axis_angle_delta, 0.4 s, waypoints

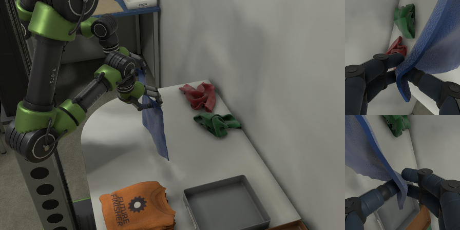R 321 -100 315, 74 8 -67, 67 -17 72, 0, tips 0 -8 141, 12 7 144, -12 8 144. L 319 104 316, 74 -8 -67, -67 -18 -72, 0, tips 0 4 140, 12 -6 144, -12 -6 144. Base. Camera 61 -1103 1152, 23 72 -65, 95 -30 0

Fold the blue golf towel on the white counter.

right position: -0.1 -0.1 -0.1; rotation: -0.26 -0.89 -0.37 0.5; thumb: 0.0 2.2 -1.3; index: 0.0 -1.8 -0.9; middle: 0.0 -1.8 -0.9
left position: -0.1 -0.1 -0.1; rotation: 0.45 -0.81 -0.38 0.3; thumb: 0.0 -1.9 -1.2; index: 0.0 1.7 -0.9; middle: 0.0 1.8 -0.9
base: 0.0 0.0 0.0
